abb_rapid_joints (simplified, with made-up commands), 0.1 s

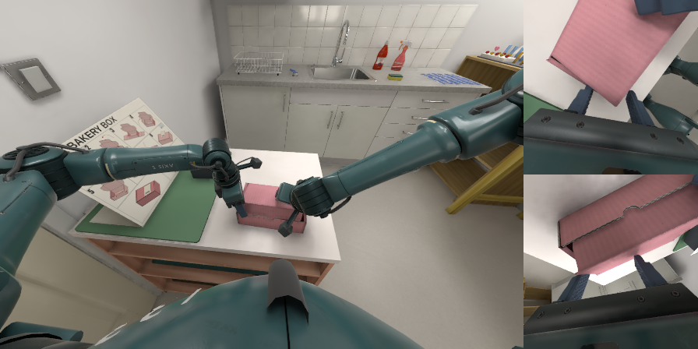R joints 109 17 -131 119 -134 58 -45, 458 -51 107, 59 9 -80, 14 97 21, 81. L joints 78 40 -91 107 -101 73 -4, 438 104 85, 7 -19 -98, -95 -32 0, 58. Torso joints 401. Base. Head 6 43. Camera 111 8 534, 72 7 -69, 10 -100 0
T_ROB_R: MoveAbsJ [108.9,16.8,-130.6,119.4,-134.4,58.4,-45.1], v10, fine, tool0;
T_ROB_R: g_MoveTo 80.7;
T_ROB_L: MoveAbsJ [77.6,40.1,-90.9,107.4,-101.0,72.7,-3.6], v10, fine, tool0;
T_ROB_L: g_MoveTo 58.4;
Set_torso [401.0];
Set_base [0.0,0.0,0.0];
Set_head [5.7,43.4];

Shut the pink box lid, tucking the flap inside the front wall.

T_ROB_R: MoveAbsJ [108.6,17.2,-130.8,119.5,-135.0,58.1,-44.9], v20, fine, tool0;
T_ROB_R: g_MoveTo 87.8;
T_ROB_L: MoveAbsJ [77.4,40.4,-90.8,108.0,-101.0,72.4,-3.8], v40, fine, tool0;
T_ROB_L: g_MoveTo 58.3;
Set_base [0.0,-0.2,0.0];
